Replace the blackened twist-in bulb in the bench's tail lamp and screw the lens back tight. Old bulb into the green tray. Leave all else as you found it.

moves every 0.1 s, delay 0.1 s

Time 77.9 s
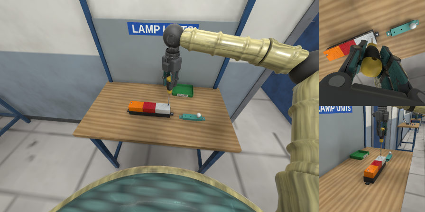C548 R514597388500600500558500419032e625547341

R499500500500550500500e499490498
R499499500500550501500
R500500501500549500500e500492498
R500499501500549500500
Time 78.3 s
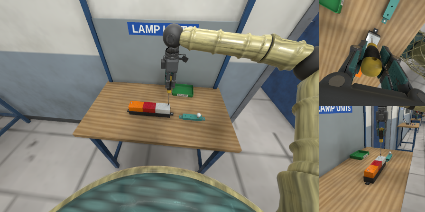C548 R514597388500600500487500401032e625542340

R499500500500550500500e498489498
R500499500500550500500e500490497
R500499500500550500500e499490497
R501499501500550500500e498488497
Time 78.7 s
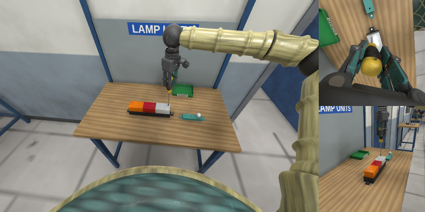C548 R514597388500600500422500437032e624537339

R500500500500550500500e499489497
R500499500501550500500
R500499500501549500500e498486496
R500499500500549500500e499488496
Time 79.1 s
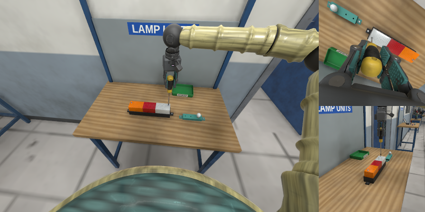C548 R514597389500600500400500509032e623531337

R500500500500550501500e498488496
R501500500500550501500e497487496
R501499499500542500500e498488496
R499503499500507500500
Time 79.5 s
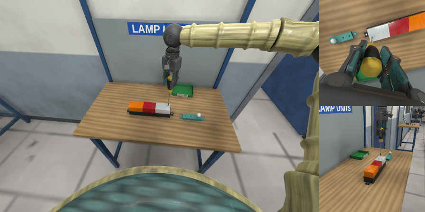C548 R514597389500600500433500574032e622526335

R499508500500469500500e502513504
R499508500500453500500e504519506
R500504500500449500500e503517505
R499503500500449499500e502516505
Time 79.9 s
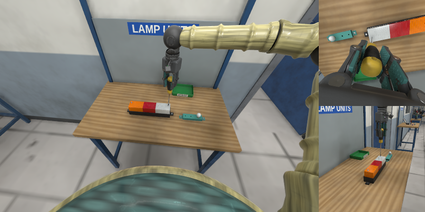C548 R514598389500600501408500539032e623531337

R499503500500449499500
R499503500499449500500e502514504
R500503500499448500500e503517504
R500503499500449500500e503515503
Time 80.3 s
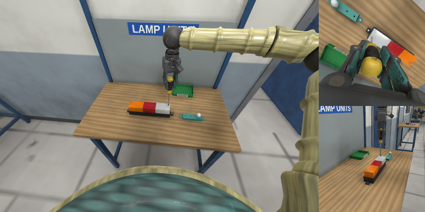C548 R513598389500600501407500463032e624537339

R500503499500449500500e502514503
R500503499499449500500e501513503
R500503500499448499500e501513503
R500503499499448499500
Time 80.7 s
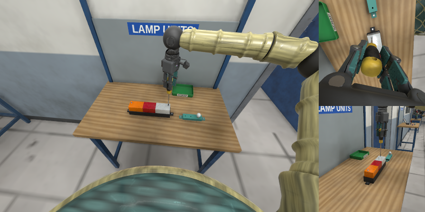C548 R514598388500600501451500413032e625541339

R500503499499449500500e501512503
R500503499499449500500e502514503
R500503499499449500500e501514503
R500503499500449499500
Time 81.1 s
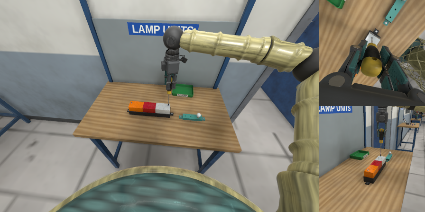C548 R514598388499600500536501407032e625547341

R500503500499449499500e501511502
R501503500499448499500e500514503
R501503500499448500500
R501503500499449500500e500510502
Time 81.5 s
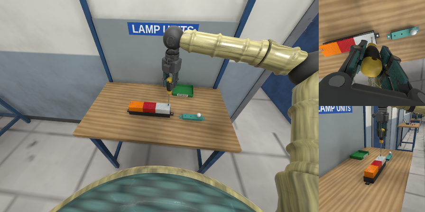C548 R514598388500600500591500459032e626550341

R500503500500449499500e499512503
R500503500499449499500
R500503501499449499500e500510502
R501503501499449500500
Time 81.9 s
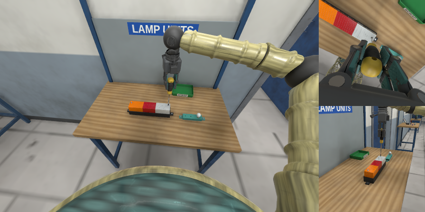C548 R514598388500600500594500534032e625554342

R501503500499464500500e500506501
R500503500500485499500
hold
hold
